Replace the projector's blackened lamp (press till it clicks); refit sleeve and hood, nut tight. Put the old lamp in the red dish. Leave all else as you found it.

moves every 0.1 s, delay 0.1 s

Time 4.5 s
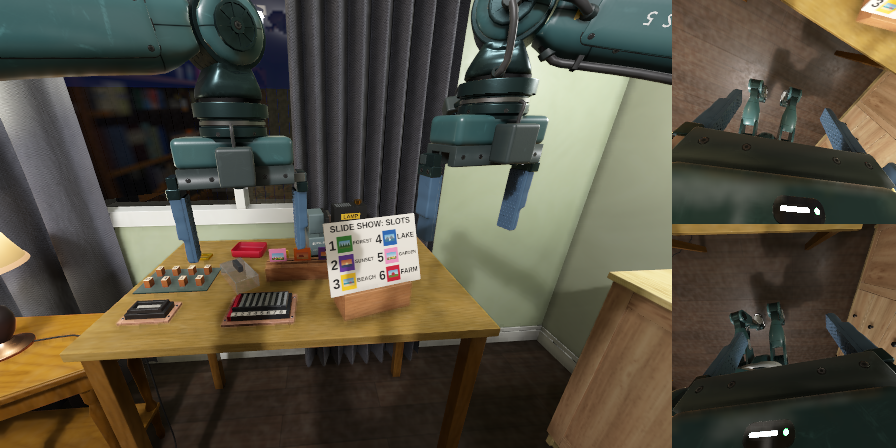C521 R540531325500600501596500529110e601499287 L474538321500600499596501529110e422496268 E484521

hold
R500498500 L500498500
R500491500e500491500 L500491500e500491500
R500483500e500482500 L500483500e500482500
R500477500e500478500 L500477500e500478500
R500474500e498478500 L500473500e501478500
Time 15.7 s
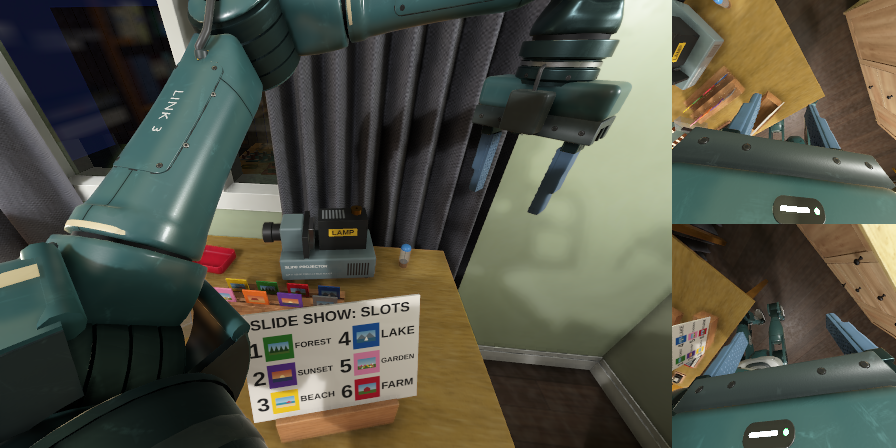C534 R604526247500600501575500434110e604494176 L551542325500600500558500418057e478498330 E541534

L474518545501513500500e473517516
L474518545501513500500e475518514
L474518545500513500500e477517512
L474519545500512501500
L474519545501512500500
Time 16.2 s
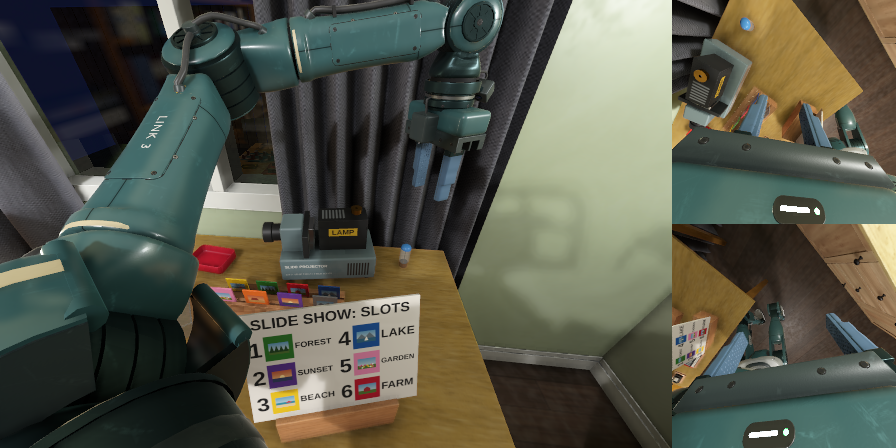C534 R604526247500600501575500434110e604494176 L537552349500600499536499407046e464507339 E541534

L474518545501513500500
L474518545500513500500
L474518545500513500500e488513505
L474519545501513500500e491511504
L474518545501513500500e493511503
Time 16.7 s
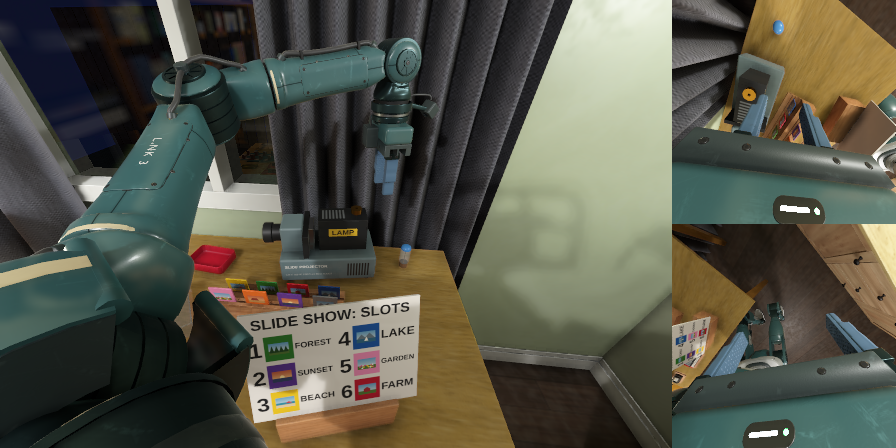C534 R604526247501600501576500434110e604494176 L524561371500600499516499401046e455517343 E541534

L475517543500513500500
L477516539500512500500
L483513530501509500500
L489508521501506500500
L495504510
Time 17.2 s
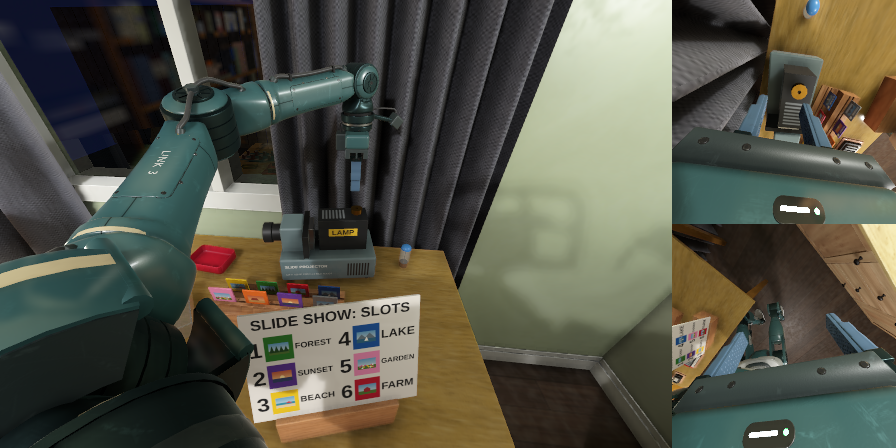C534 R604526247501600501575500434110e604494176 L511571393500600499493499400046e454523344 E541534

L499501503
L500500500
hold
L500500498
L502504492
L504509485
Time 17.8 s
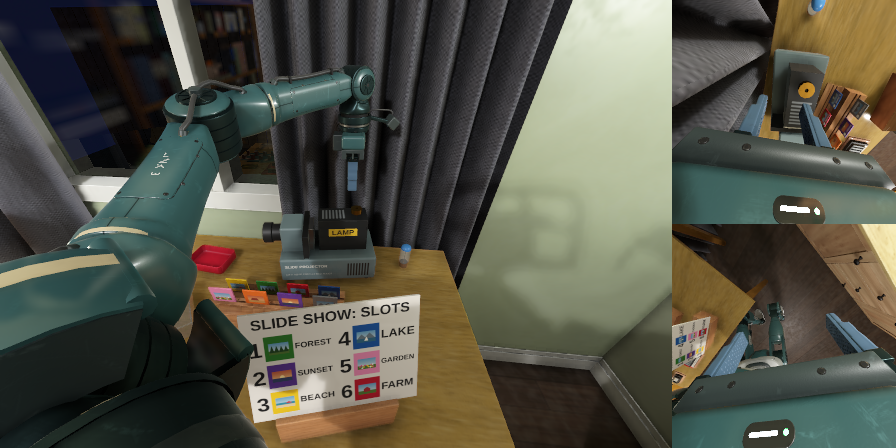C534 R604526247500600501575500434110e604494176 L510571395500600500492500400046e454524345 E541534

L505513481
L505515480
L504518486e493504500
L502521493e496504500
L501521498
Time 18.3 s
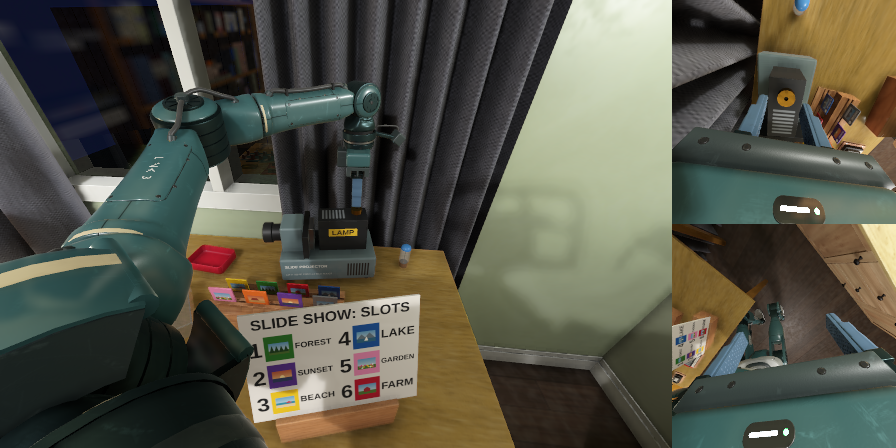C534 R604526247500600501575500434110e604494176 L512577386500600500492500400046e449526345 E541534

L500518500
L500511500
hold
hold
hold
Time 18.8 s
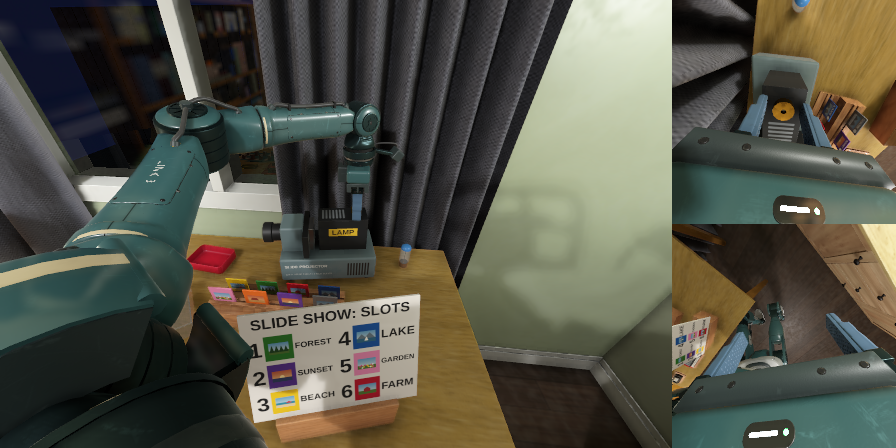C534 R604526247501600501575500434110e604494176 L513586385500600500492500400046e449528345 E541534

L500499500500500500471
hold
hold
hold
hold
hold
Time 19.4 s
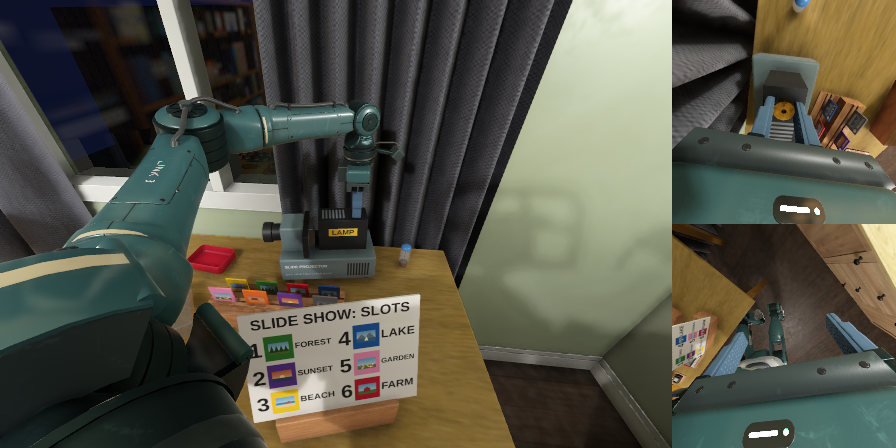C534 R604526247501600501575500434110e604494176 L513586385500600500492500400027e449528345 E541534

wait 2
L500500500500492500500
L500500500500483501500
L500500500500474501500
L500500500500469501500e501496499
L500500500500479500500
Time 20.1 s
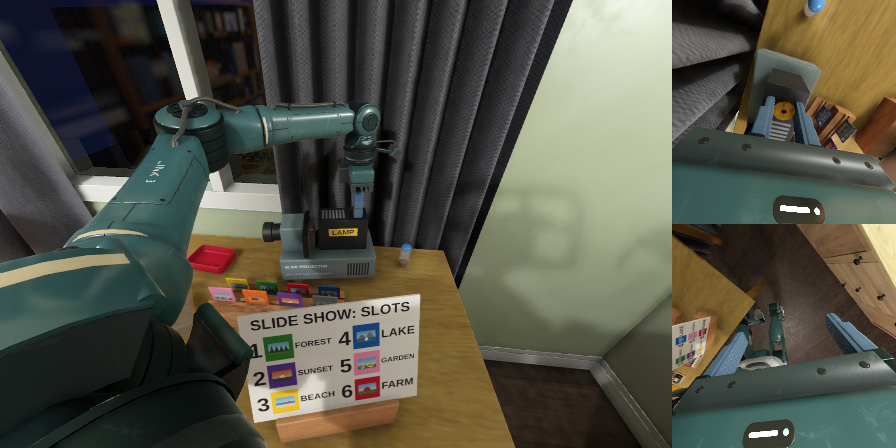C534 R604526247501600501575500434110e604494176 L513586385500600500515500401027e449528345 E541534

hold
hold
L500500500500487500500
L500500500500474500500
L500500499500462500500
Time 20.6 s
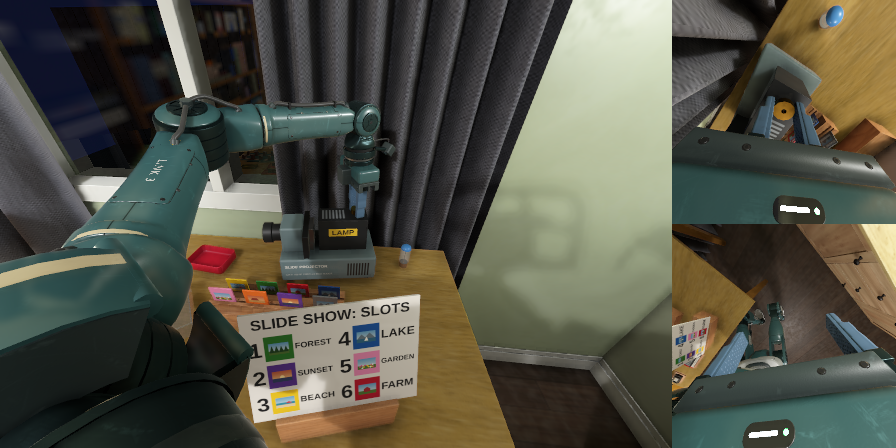C534 R604526247501600501575500434110e604494176 L513586386500600500540500408027e449527345 E541534

L500500499500455500500e500496499
L500500499499451500500
L500500499499450500500
L500500499499450500500e501496499
L500500499499450499500
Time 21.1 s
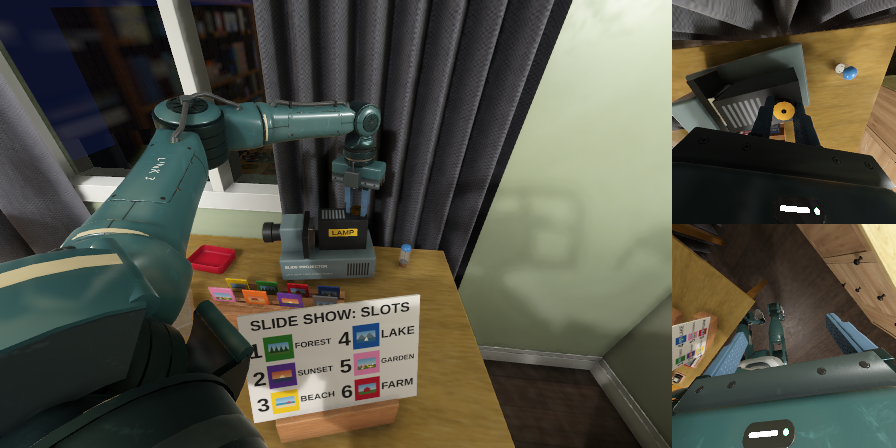C534 R604526247501600501575500434110e604494176 L512586386500600500594501466027e449526345 E541534

L500500499499450499500
L501500499499450499500e501496499
L501500499500450499500
L501500499500450499500
L501500499500450499500e500497499
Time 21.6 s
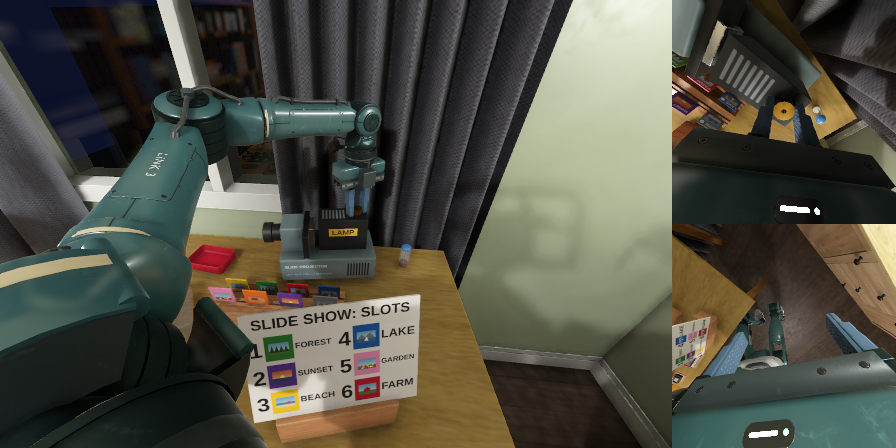C534 R604526247501600501575500434110e604494176 L512586386499600500583501556027e450524344 E541534

L501500499500450499500
L501500499500450499500
L501500499500451499500e500495499
L502500499500458499500
L502500500501468499510
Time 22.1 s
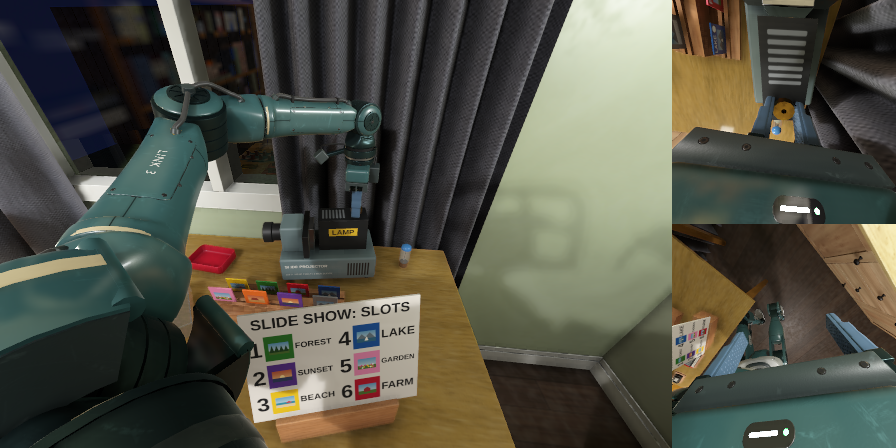C534 R604525247501600501575500434110e604494176 L512586385499600500514501599027e450522344 E541534

L502500500501480499508
L501500500
L500500500500509499500
L500500500500525499500
L500500500500538500500e499501500
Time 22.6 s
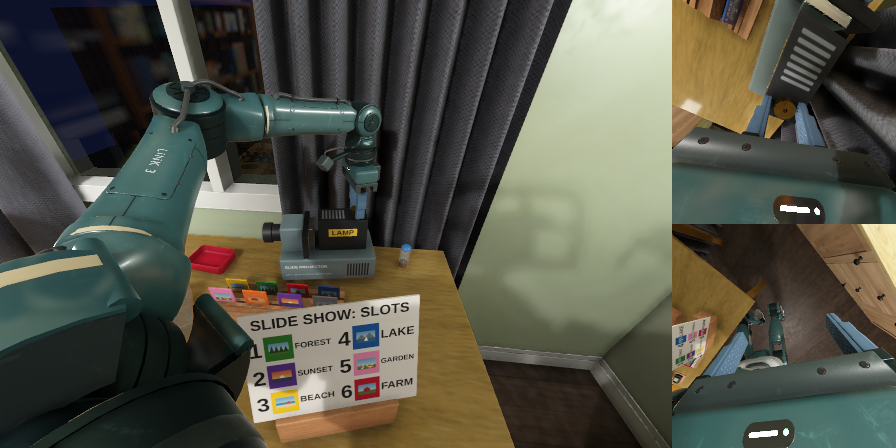C534 R604526247500600501575500434110e604494176 L513586385499600500475500597035e450522344 E541534

L499500500500547501500
L500500501500551500500
L499501501500552500500e499502500
L499500500500552500500
L501499499501552500500
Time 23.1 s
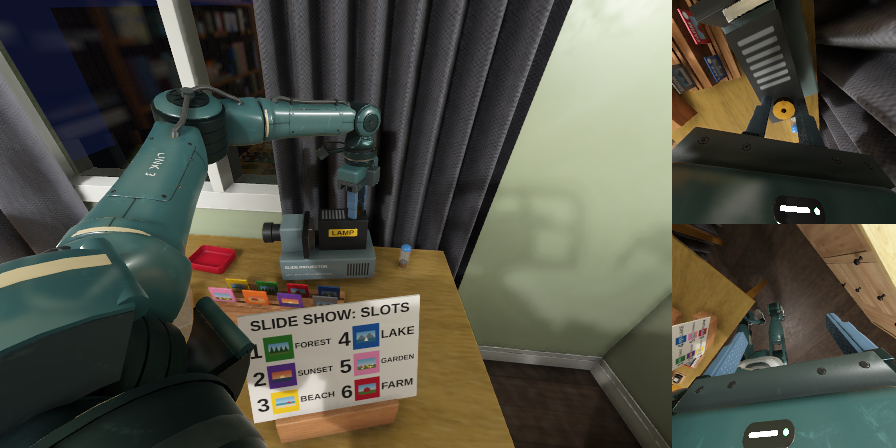C534 R604526247500600501575500434110e604494176 L512586386500600500559500581035e450524344 E541534

L500500500500551500500
L500501500500551500500e500503501
L500500500500552500500
L500499500501552500500
L500500500500552501500e500502500
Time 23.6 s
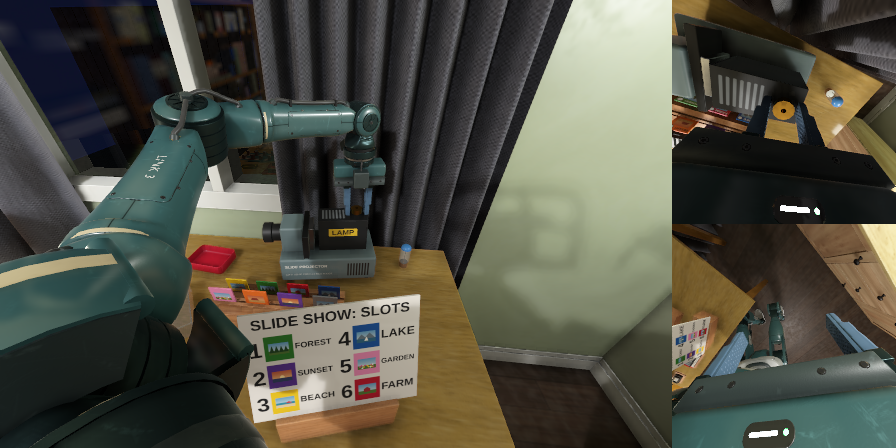C534 R604526247500600501575500434110e604494176 L513586385500600500600500507035e449526345 E541534

L499501500500552501500
L500500500500551500500
L500500500500551500500e499502500
L500500500500552500500
L500500500500552500500
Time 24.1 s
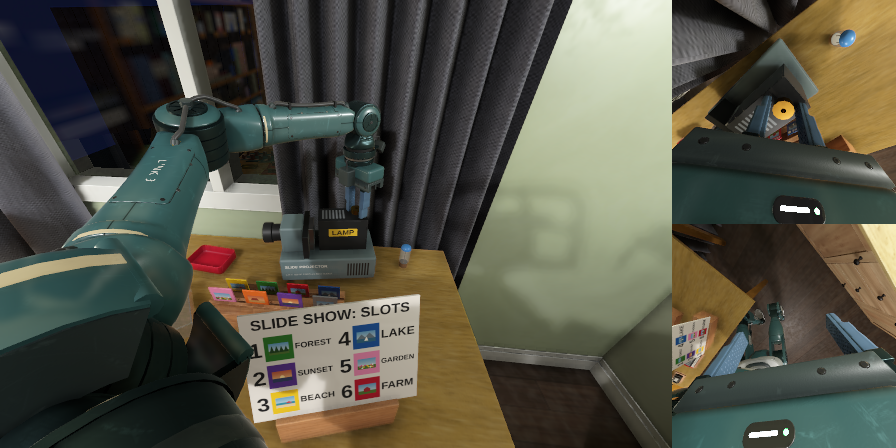C534 R604526247501600501575500434110e604494176 L512586385500600500555500416035e449527345 E541534

L500500500501552500500e500502501
L500500500501552500500
L500500500500551500500
L500500500500550501500e501501500
L500500501500543500500
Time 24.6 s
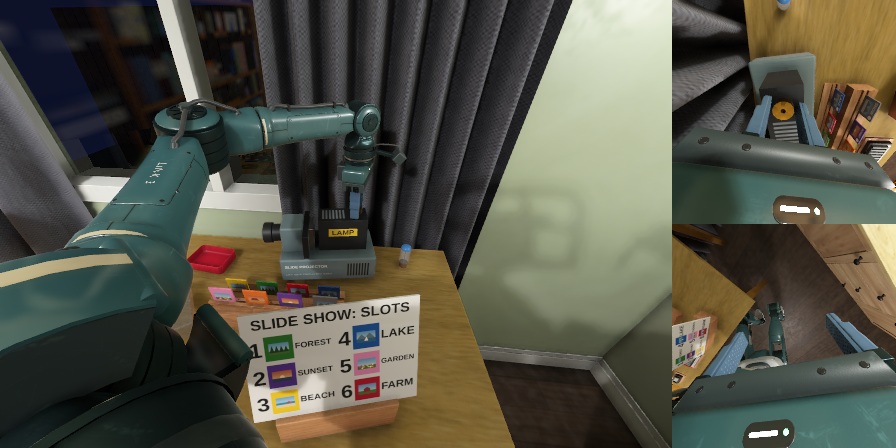C534 R604526247501600501575500434110e604494176 L513586385500600500471500404035e448529345 E541534

L500500500500534500482
L499501500500521500500
L500500500500510500500
L500500500500504500500
hold
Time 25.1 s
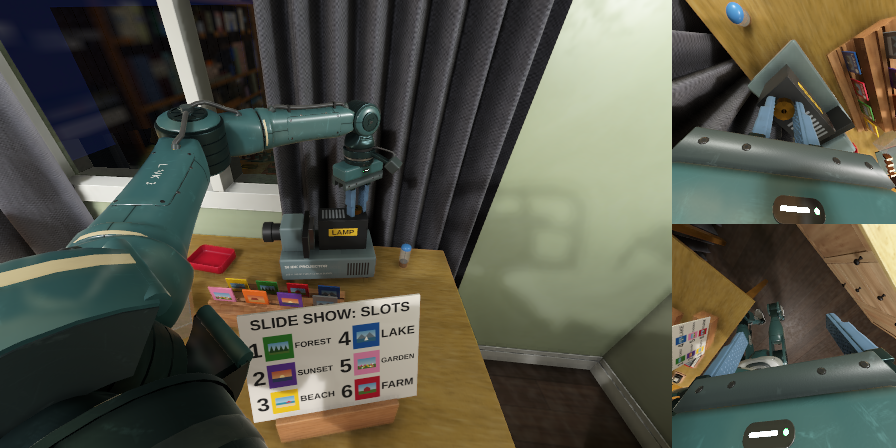C534 R604525247500600501575500434110e604494176 L512586385500600500420500439025e449530345 E541534

hold
hold
hold
L500500500500487500500
L500499500500472500500e500495499
L500499500500460500500
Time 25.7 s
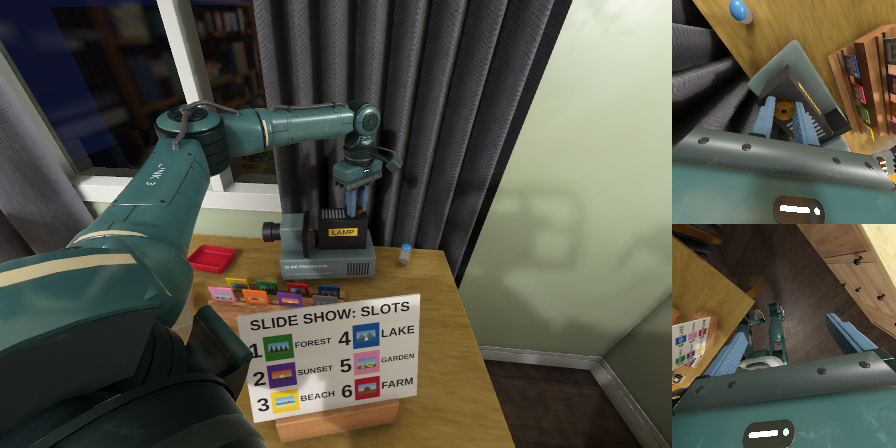C534 R604525247501600501575500434110e604494176 L513586385500600500428500430025e449530345 E541534

L500499500500453500500
L500499500500450500500
L500499500500448500500e501495499
L500499500500448500500
L500499500500448500500
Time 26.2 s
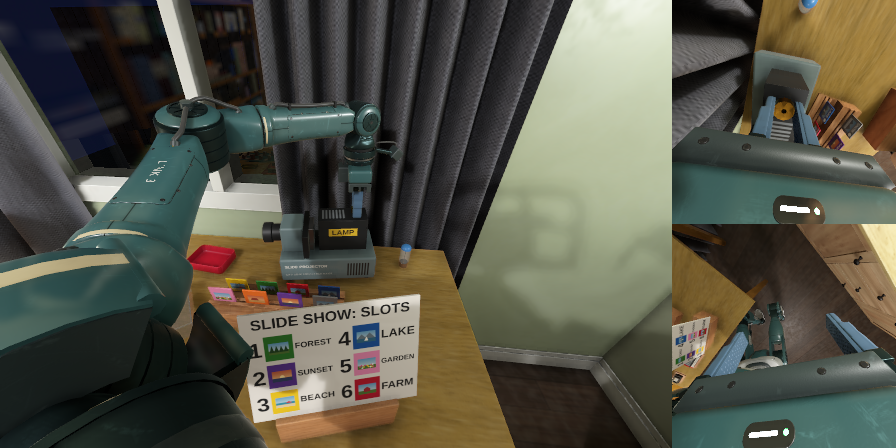C534 R604526247501600501575500434110e604494176 L512586385500600500510500400025e449528345 E541534

L500499500500448500500
L500499500500448499500e499496499
L500499500500449499500
L501499500500449499500
L501499500500448499500e500496499
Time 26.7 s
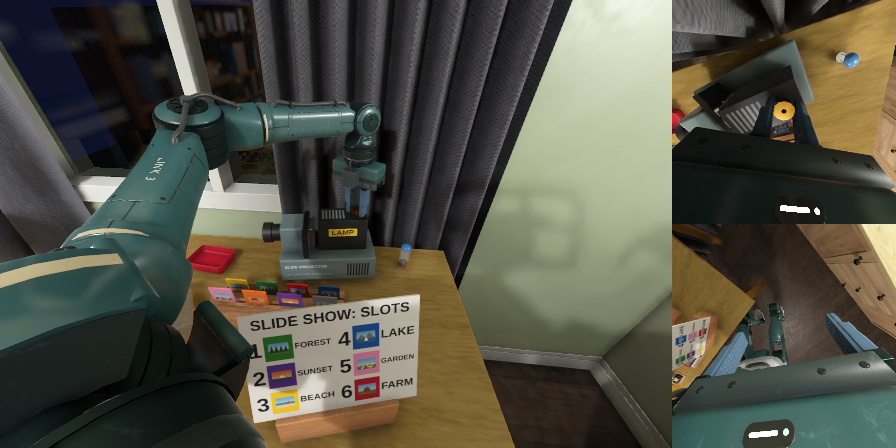C534 R604526247501600501575500434110e604494176 L512586385499600500587501451025e449527345 E541534

L501499500500448499500
L501499500500448499500
L501499500500448499500e500496499
L501499500500448499500
L501499500500449499500
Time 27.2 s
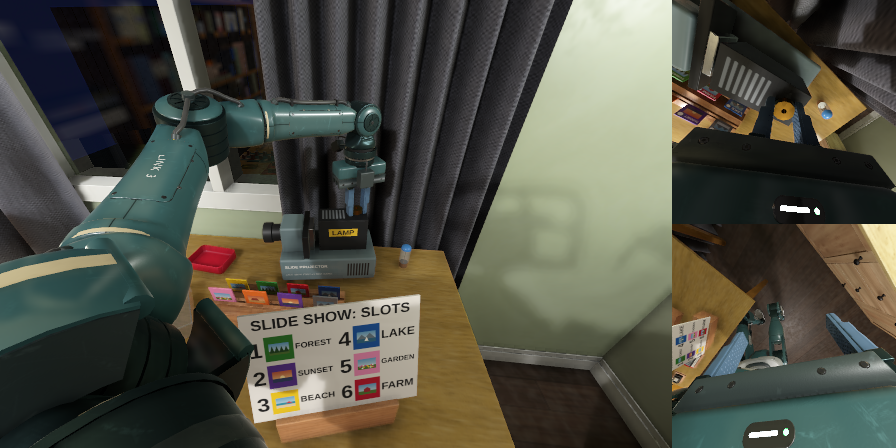C534 R604526247501600501575500434110e604494176 L512586385499600500590501544025e450525345 E541534

L501499500500449499500e499495498
L501499500501448499500
L501499500501448499500
L501499500501450499500e500495499
L501499500501457499500
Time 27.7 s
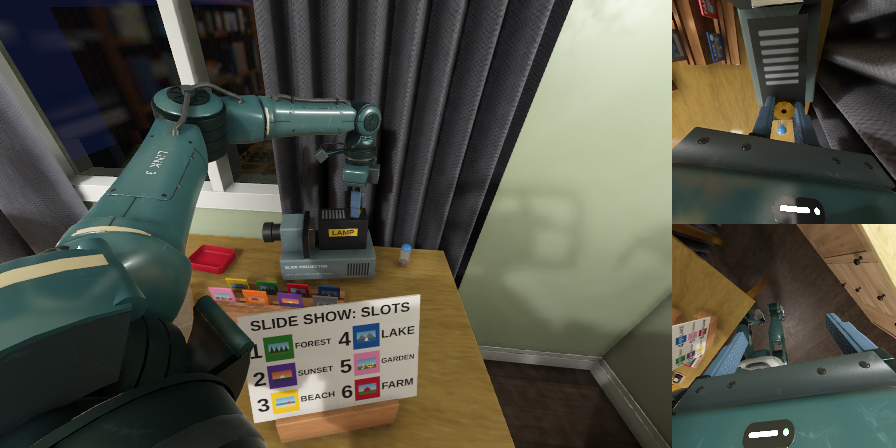C534 R604526247501600501575500434110e604494176 L512586385499600499516501599025e450523344 E541534

L501499500501466499510
L501500500501479499500
hold
L499500500500509500500
L499500500500524500500
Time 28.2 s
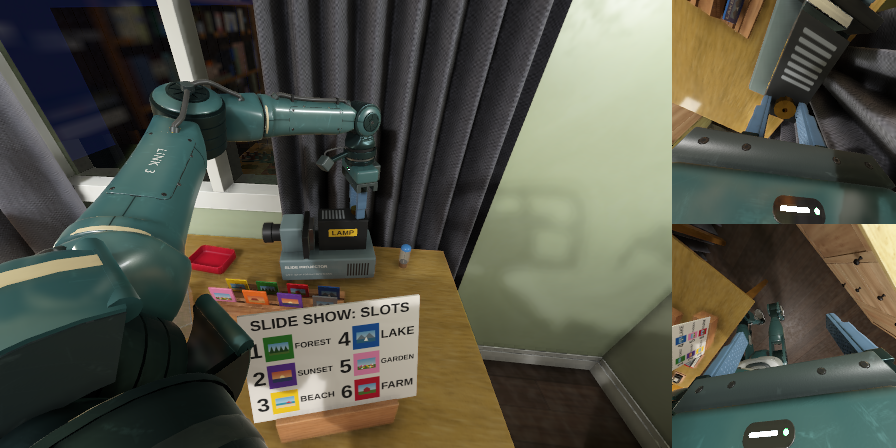C534 R604526247501600501575500434110e604494176 L513586385500600500473500596035e450522344 E541534

L500500500501538500500e499501500
L500501500501547500500
L500500500500551501500
L499501500500552501500e500503501
L500500500500552500500
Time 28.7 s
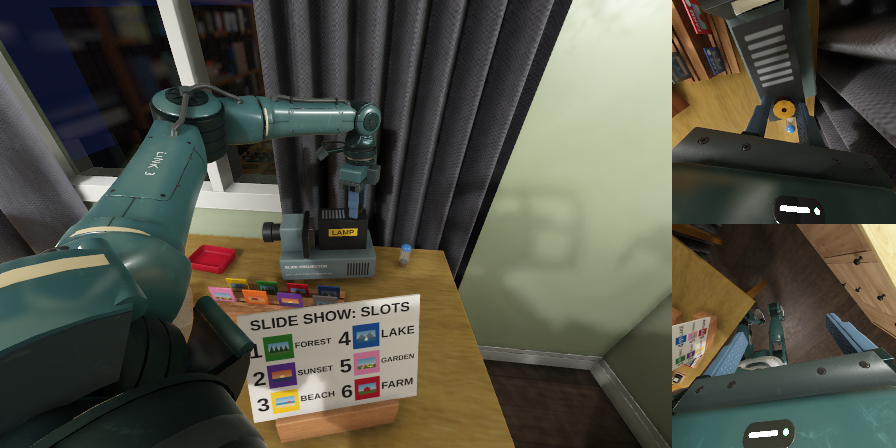C534 R604526247500600501575500434110e604494176 L513585385500600500551500586035e450524344 E541534

L500499500500551500500
L499500500500551500500e500503501
L500501500500551500500
L500500500500552500500
L500500500500552501500e501503501
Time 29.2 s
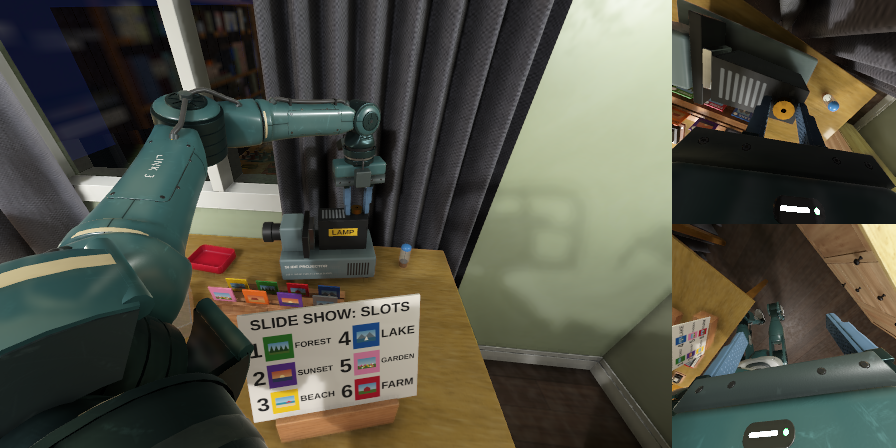C534 R604526247500600501575500434110e604494176 L513585385500600500598500517035e449525344 E541534

L500500500501551501500
L500500500501551500500
L500500500500552500500e499501500
L500500500500552500500
L500500500500551500500
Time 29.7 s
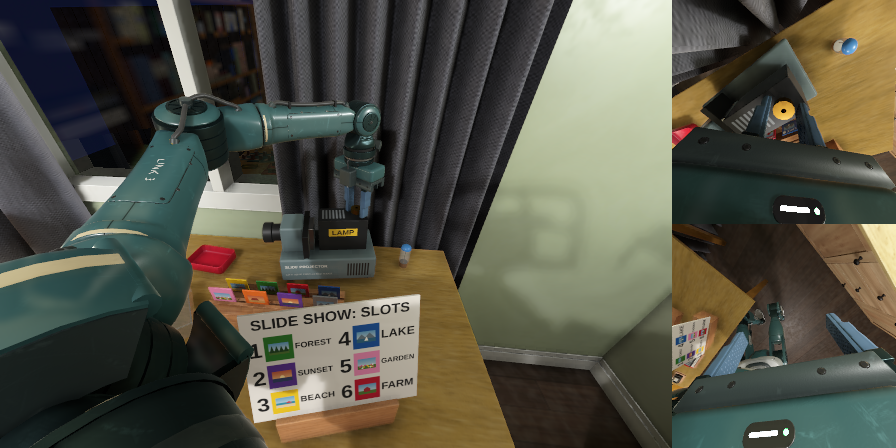C534 R604526247501600501575500434110e604494176 L513586385500600500570500429035e449527345 E541534

L499501500500551501500e500502500
L500500500500552501500
L501499500500552500500
L500500500500551500500e499501500
L499500501500550500500
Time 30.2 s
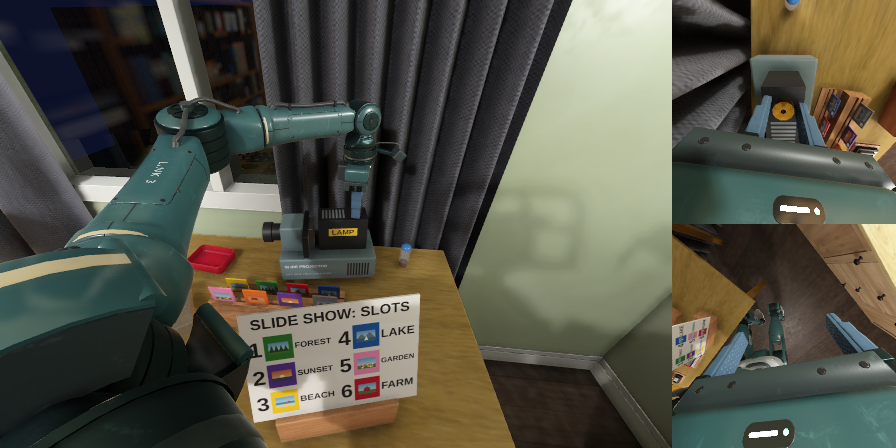C534 R604525247500600501575500434110e604494176 L513585385500600500473500404035e449528345 E541534

L500500500501543500500
L500500500501534500482
L500500500500521500500
L500500500500510500500
L500500500500504500500
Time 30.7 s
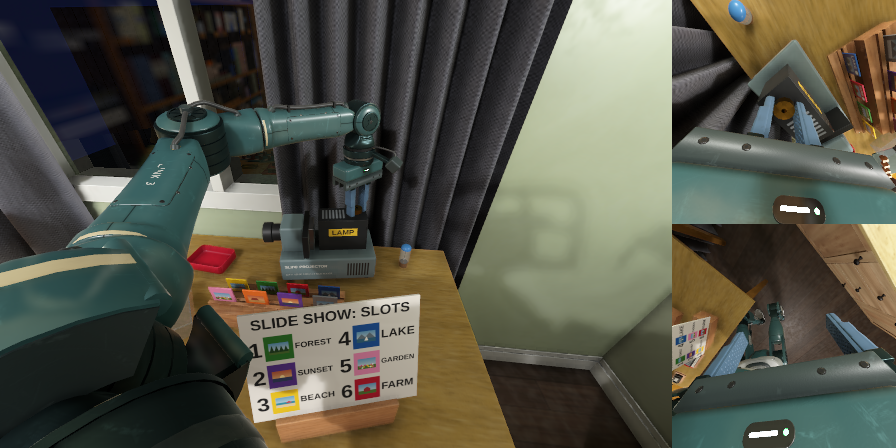C534 R604526247501600501575500434110e604494176 L513585385500600500422500438027e448530345 E541534

hold
hold
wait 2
L500500500500487500500
L500500500500473500500e500496499
L500500500500461500500
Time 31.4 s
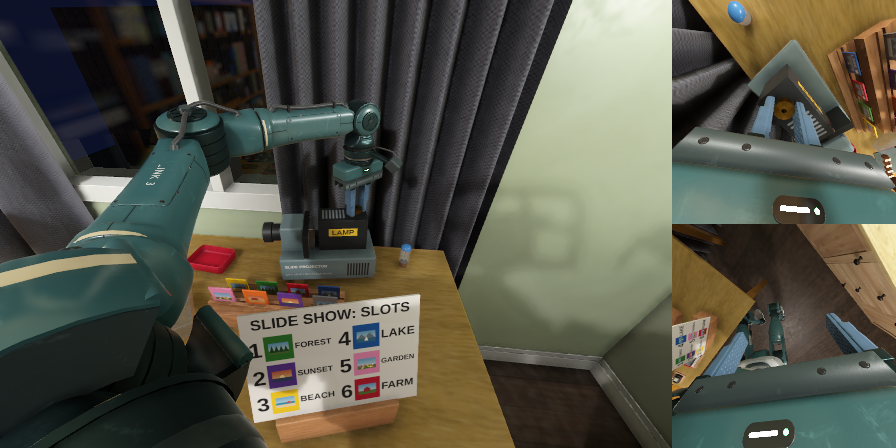C534 R604526247500600501575500434110e604494176 L512585385500600500425500434027e448530345 E541534

L500500500500453500500
L500500500500449500500e502497500
L501500500500448499500
L501500500500448499500
L501500500500448499500e500496499
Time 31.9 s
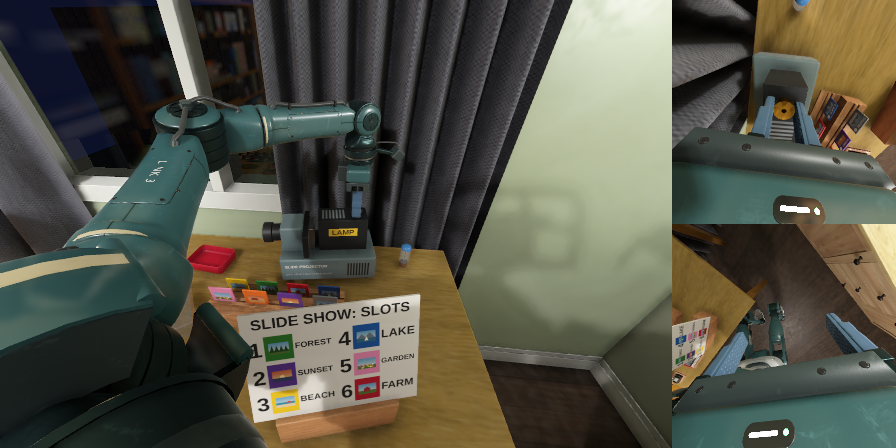C534 R604526247501600501575500434110e604494176 L512585385499600500491500400027e449528345 E541534

L501500500500449499500
L501500500500449499500
L501500500500448499500e499497499
L501500500500448499500
L501500500500449499500
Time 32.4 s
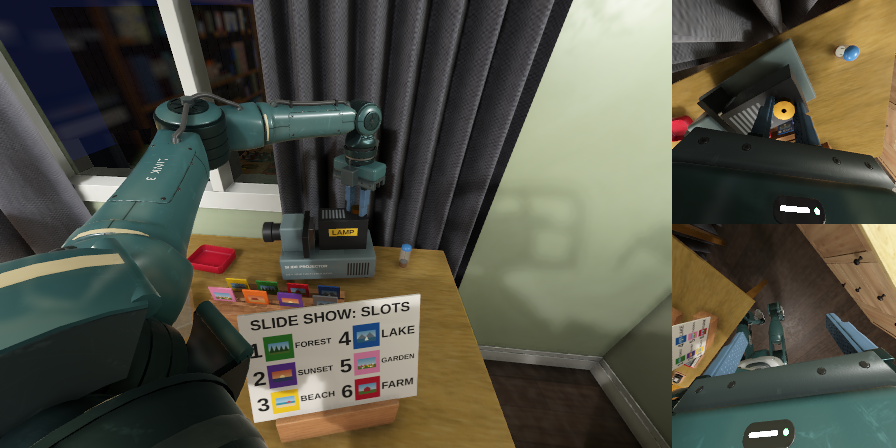C534 R604525247501600501576500434110e604494176 L513585385499600500583501444027e450526345 E541534

L501500500500449499500e500496499
L501500500500448499500
L501500500501448499500
L501500500501449499500e498495498
L501500500501449499500
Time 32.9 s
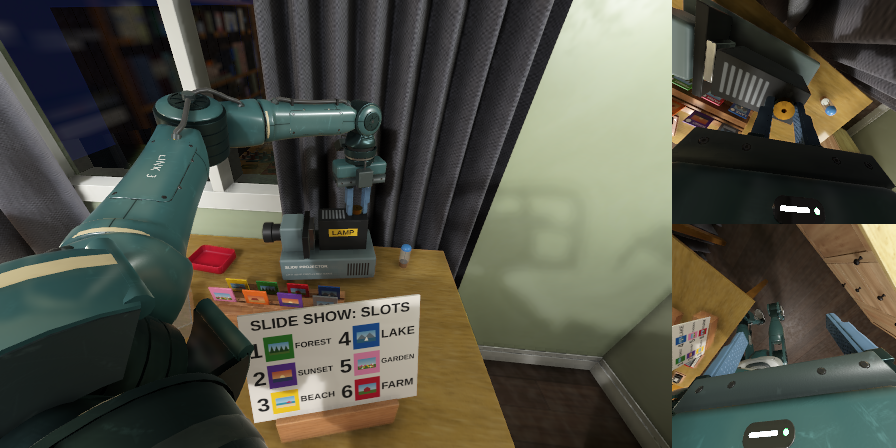C534 R604526247501600501575500434110e604494176 L512585385499600499593501535027e450525345 E541534

L501500500501448499500
L501500500501448499500
L501500500501448499500e499494498
L501500500501450499500
L501500500501457499500
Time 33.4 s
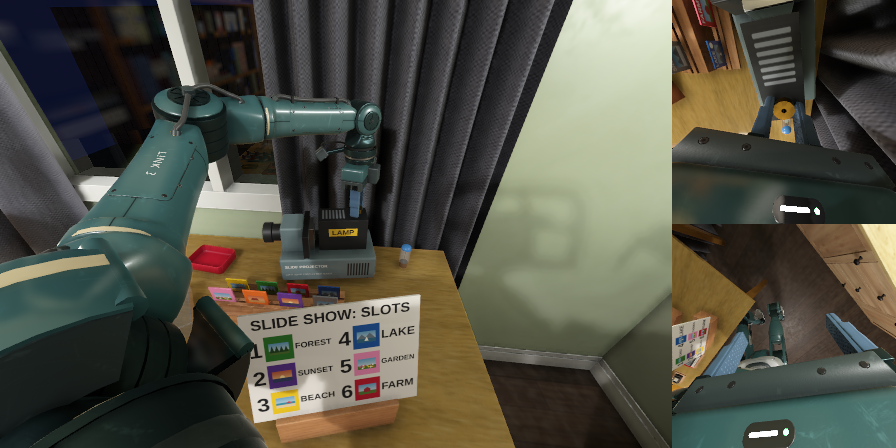C534 R604526247501600501575500434110e604494176 L512585385499600499524501597027e450523344 E541534

L501500500501466499510
L501500500501479500508
hold
L500500500501509500500
L499500500501525499500
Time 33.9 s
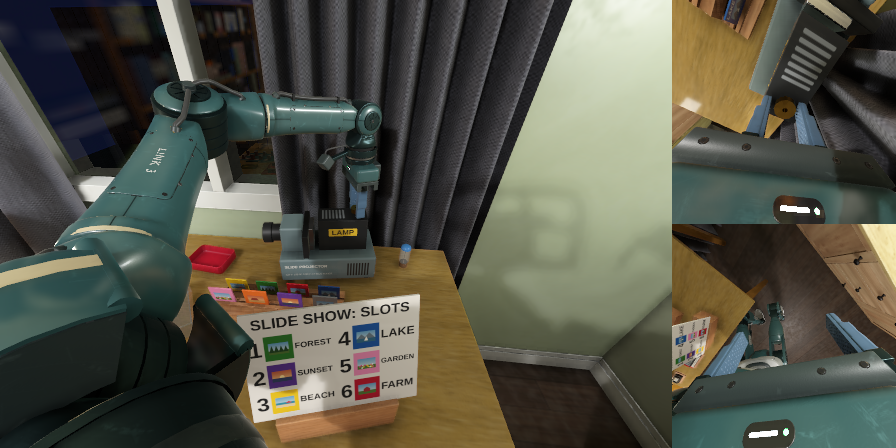C534 R604526247500600501575500434110e604494176 L513585385499600499473500596035e451522344 E541534

L499501500500538500500e498501500
L499501500500547500500
L500500500500551500500
L500500500500551500500e500503501
L500500501500551500500
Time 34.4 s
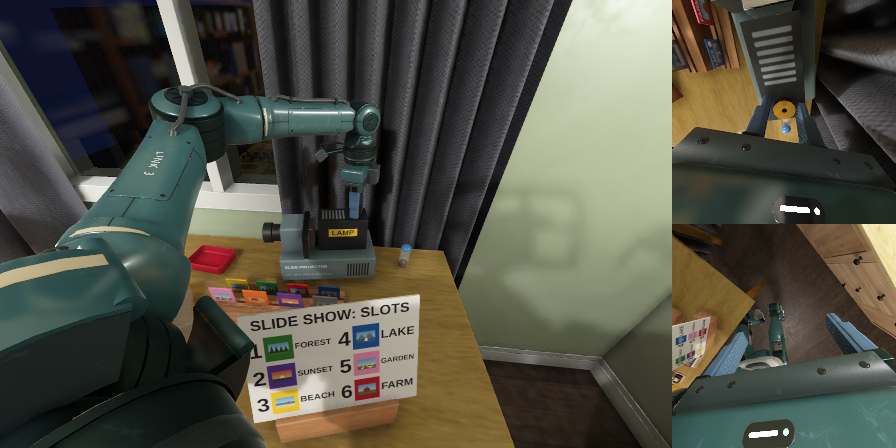C534 R604526247501600501575500434110e604494176 L512586385500600500542500591035e449524344 E541534

L500500500501551500500
L500500500501551501500e499503500
L500500500500551501500
L500500500500551500500
L500500500500552500500e499501500
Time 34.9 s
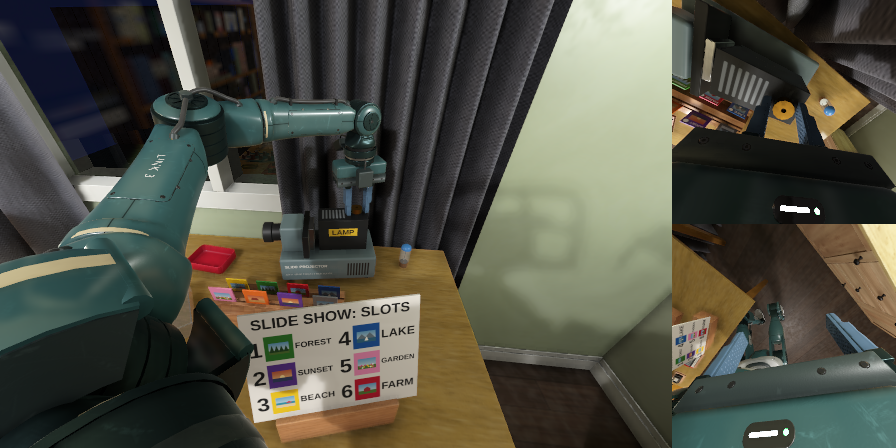C534 R604526247500600501575500434110e604494176 L513585385500600500598500518035e449525345 E541534

L500500500500552500500
L500500500500551501500
L499501500500551501500
L500500500500551500500e499501500
L500500500500551500500
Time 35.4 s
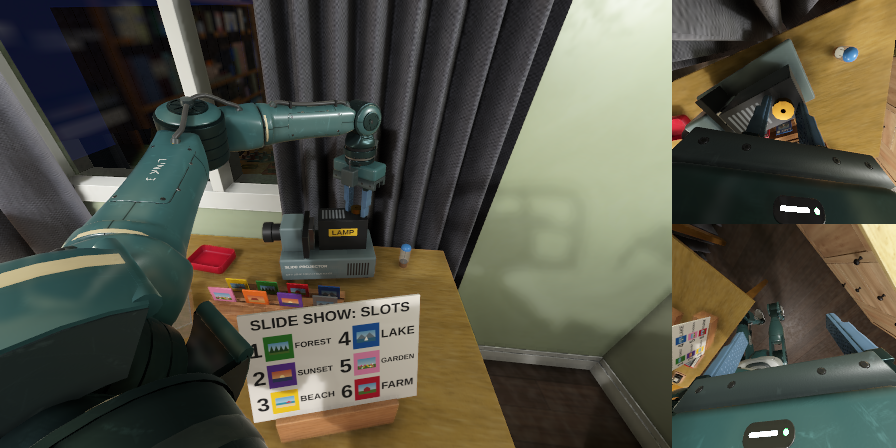C534 R604526247501600501575500434110e604494176 L513585385500600500571500430035e449527345 E541534

L500500500501551500500
L500500500501551500500e498502500
L500500500500552500500
L500499500500552500500
L500500500500550501500e500502500
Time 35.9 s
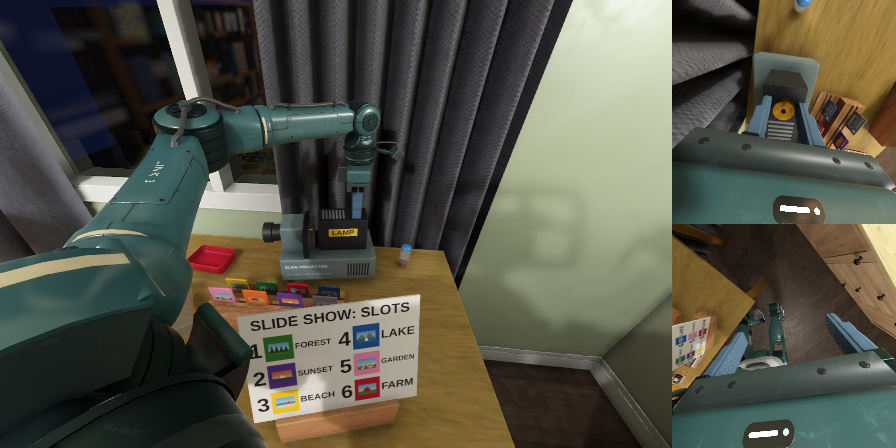C534 R604526247501600501575500434110e604494176 L513585385500600500484500401035e449528345 E541534

L500500500500543501500
L500500500500533500482
L500500500500521500500
L500500500500510500500
hold
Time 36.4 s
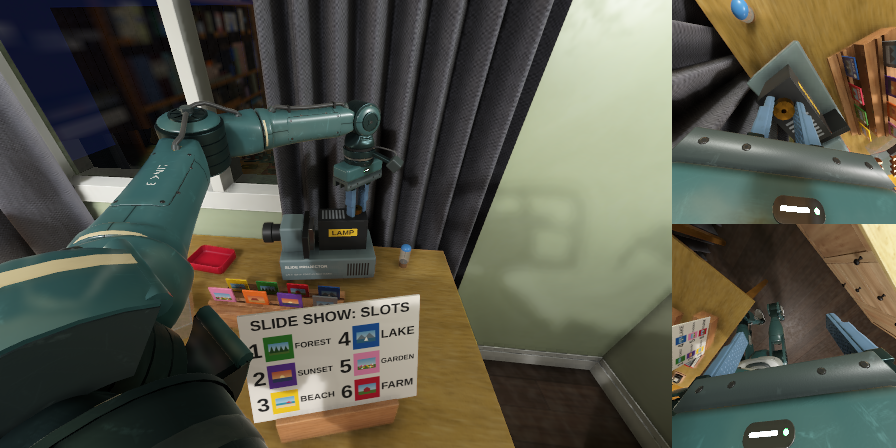C534 R604526247501600501575500434110e604494176 L513585385500600500424500435027e449530345 E541534

L500500500500501500500
hold
hold
L500500500500487500500e500496499
L500500500500473500500
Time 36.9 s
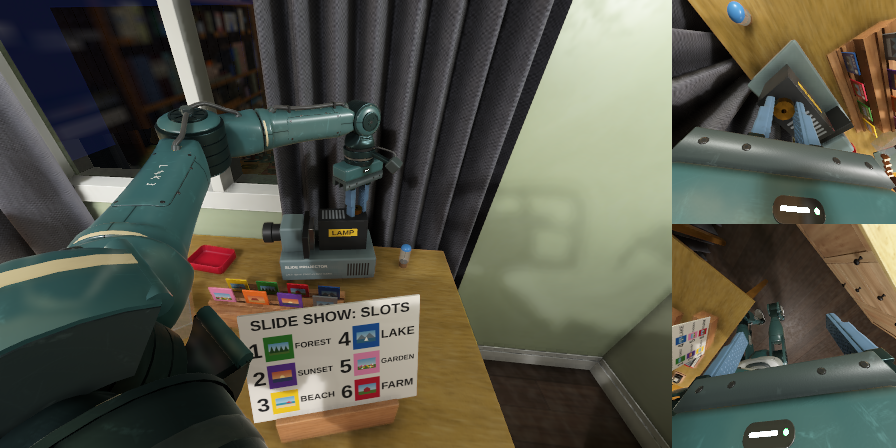C534 R604526247501600501575500434110e604494176 L513586385500600500422500438027e449530345 E541534

L500500500500461500500
L500500500500453500500
L500500500500449500500e500496499
L500500500500449500500
L500500500500449499500
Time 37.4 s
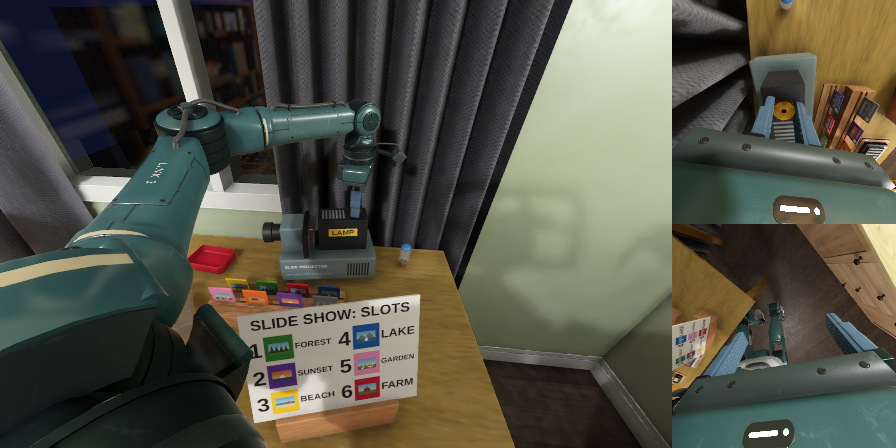C534 R604526247500600501575500434110e604494176 L513585385500600500474500403027e449528345 E541534

L500500500500449499500e500498500
L500500500500448499500
L500500500500448499500e500495499
L500500500500449499500
L501500500500449499500
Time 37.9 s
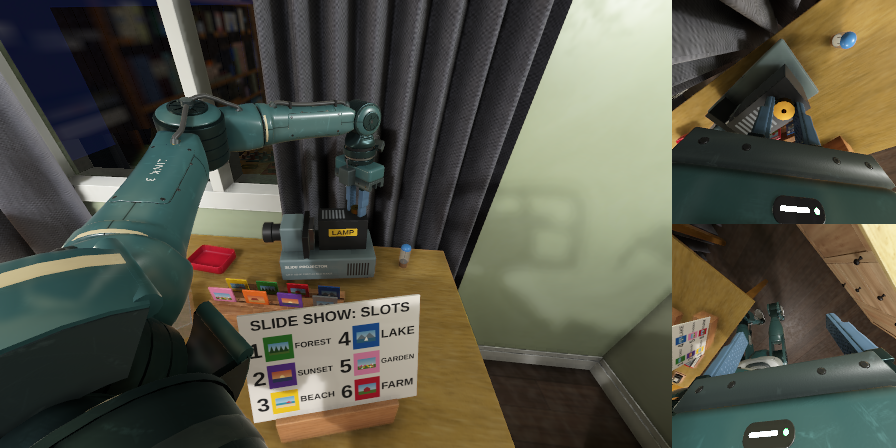C534 R604526247500600501575500434110e604494176 L512585385499600500571501430027e449527345 E541534

L501500500500449499500
L501500500500449499500e500496499
L501500500500448499500
L501500500500448499500
L501500500500449499500e500496499
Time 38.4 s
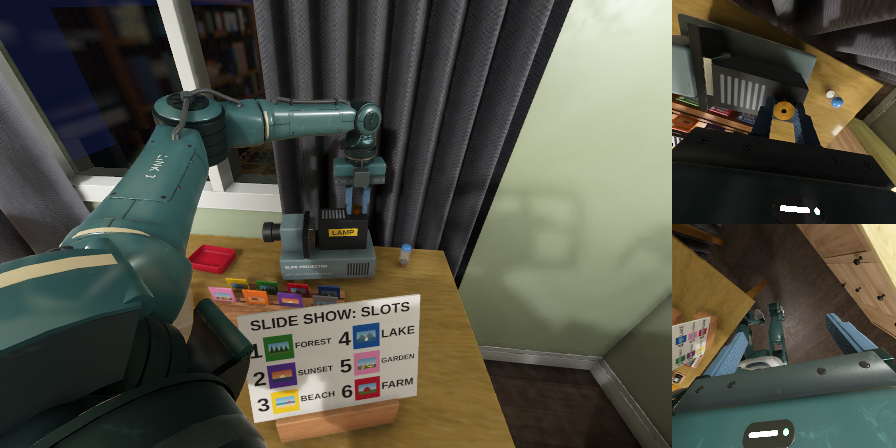C534 R604526247501600501575500434110e604494176 L512585386499600500598501518027e450525345 E541534

L501500500500449499500
L501500500500449499500
L501500500501449499500e500495499
L501500500501449499500
L501500500501450499500
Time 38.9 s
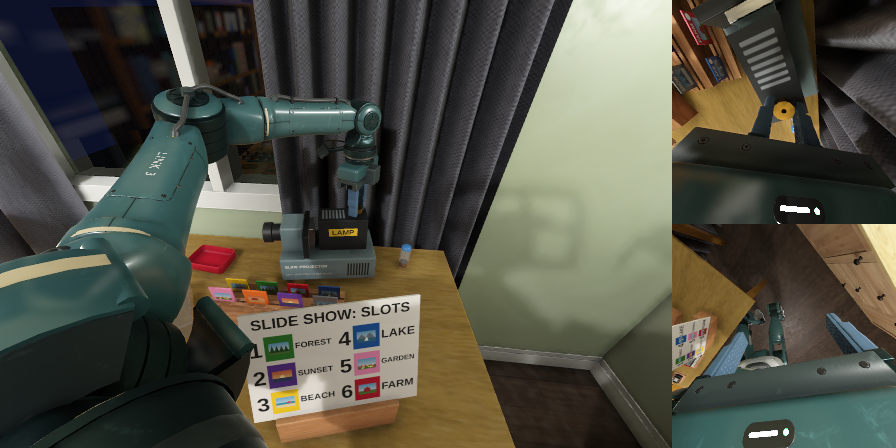C534 R604526247501600501575500434110e604494176 L512585385499600500543501591027e450523344 E541534

L501500500501457499500
L501500500501466499510e500496499
L501500500501479499508
hold
L500500500500509500500
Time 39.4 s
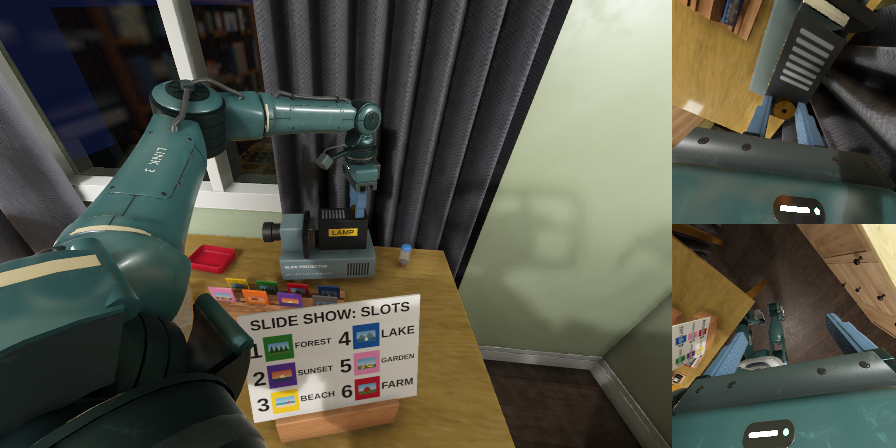C534 R604526247500600501575500434110e604494176 L513585385500600500474500597035e450522344 E541534

L500500500500524500500
L500500500500538500500
L499500500500547500500e499503501
L499500500501550500500
L500500500501550500500
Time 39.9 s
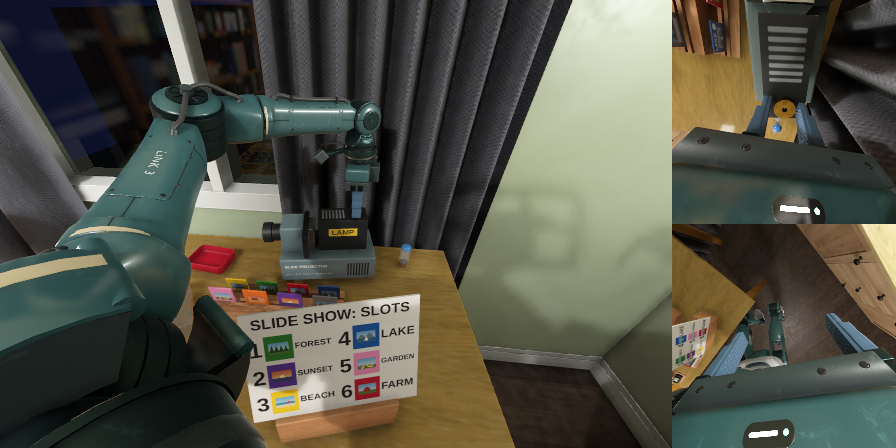C534 R604526247501600501575500434110e604494176 L513585385500600500524500597035e450523344 E541534

L500501500500551501500e502502501
L500500501500551501500
L500500500500551500500
L499500500500551500500
L500500500500551500500e500501500
